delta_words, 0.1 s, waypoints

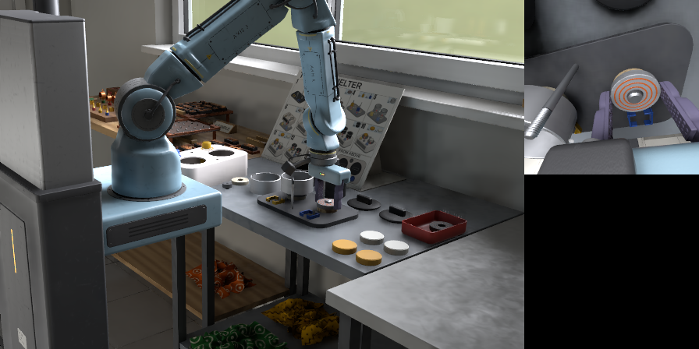R 152 517 1509, 0 100 0, 62 0 -78, 53. Base. Camera 556, 1 29 96, 100 -2 0

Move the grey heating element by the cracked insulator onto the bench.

R up 15 tipaway 0 close 10 B500500500
